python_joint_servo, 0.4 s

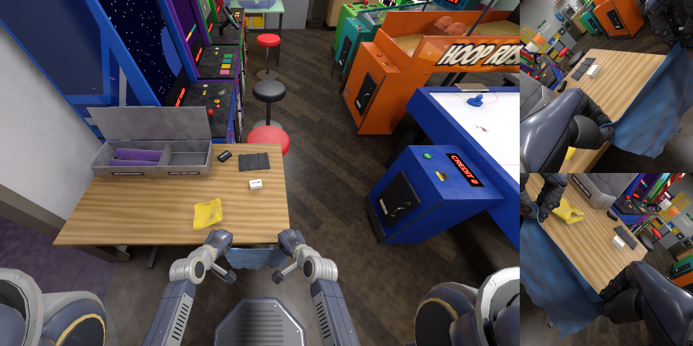R joints 20 -29 -22 100 13 -34 -35, 340 -87 87, 10 4 -99, 92 37 11, 0, tips 15 37 125, 22 49 125, 5 47 126, -12 47 122, -28 49 110. L joints 4 -27 -8 101 19 -34 -32, 339 117 87, 10 -5 -99, -92 37 -11, 0, tips 14 -42 124, 17 -53 126, 4 -47 125, -12 -47 122, -27 -60 109. Torso joints 780. Base. Head 0 52. Camera 105 0 834, 62 0 -79, 0 -100 0
right.servo_j([0.352, -0.501, -0.388, 1.749, 0.230, -0.598, -0.603])
right.gripper.move(0.000)
right.move_thumb(0.015, 0.037, 0.125)
right.move_index(0.022, 0.049, 0.125)
right.move_middle(0.005, 0.047, 0.126)
right.move_ring(-0.012, 0.047, 0.122)
right.move_little(-0.028, 0.049, 0.110)
left.servo_j([0.071, -0.474, -0.136, 1.766, 0.332, -0.599, -0.557])
left.gripper.move(0.000)
left.move_thumb(0.014, -0.042, 0.124)
left.move_index(0.017, -0.053, 0.126)
left.move_middle(0.004, -0.047, 0.125)
left.move_ring(-0.012, -0.047, 0.122)
left.move_little(-0.027, -0.060, 0.109)
torso.move(0.780)
base.move(0.000, 0.000, 0.000)
head.move(-0.001, 0.908)

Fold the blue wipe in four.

right.servo_j([0.470, -0.311, -0.544, 1.625, 0.127, -0.713, -0.454])
right.move_thumb(0.018, 0.067, 0.112)
right.move_index(0.020, 0.033, 0.118)
right.move_middle(0.005, 0.040, 0.122)
left.servo_j([0.112, -0.283, -0.189, 1.643, 0.245, -0.719, -0.459])
left.move_thumb(0.018, -0.066, 0.113)
left.move_index(0.019, -0.036, 0.119)
left.move_middle(0.005, -0.040, 0.122)
left.move_ring(-0.013, -0.048, 0.122)
left.move_little(-0.027, -0.061, 0.109)
